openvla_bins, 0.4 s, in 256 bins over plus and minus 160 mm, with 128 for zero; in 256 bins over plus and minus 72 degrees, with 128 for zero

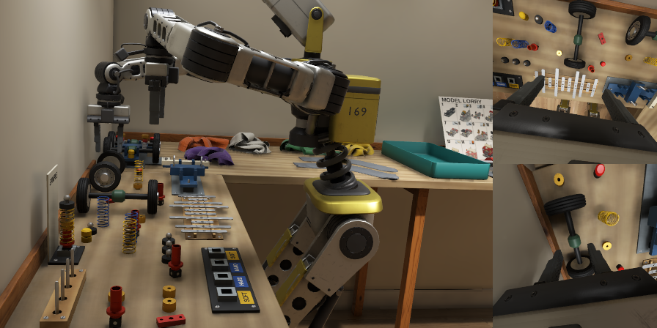R -387 -45 1442, -6 98 20, 99 3 16, 48. L -206 -111 1181, -7 98 21, -7 -21 98, 110. Base. Camera 384, 7 -98 -21

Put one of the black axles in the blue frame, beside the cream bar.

128 131 128 128 128 128 111 128 128 128 128 128 128 255 128 128 128
